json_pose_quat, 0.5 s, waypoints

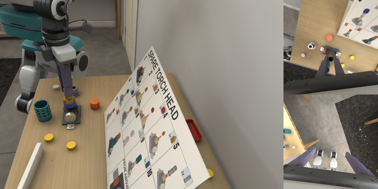R 439 -29 279, 0 0 -100, 0 -100 0, 128. L 438 458 115, 0 0 -100, 57 82 0, 22. Base. Camera 880 829 547, -75 -21 -63, -32 95 6
{"right": {"position": [0.439, -0.029, 0.279], "rotation": [0.000, -1.000, 0.000, 0.001], "gripper": 0.128}, "left": {"position": [0.438, 0.458, 0.115], "rotation": [0.002, 0.299, 0.954, 0.000], "gripper": 0.022}, "base": [0.000, 0.000, 0.000]}

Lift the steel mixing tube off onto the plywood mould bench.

{"right": {"position": [0.439, -0.029, 0.278]}, "left": {"position": [0.436, 0.447, 0.180], "rotation": [0.001, 0.301, 0.954, 0.001], "gripper": 0.000}}
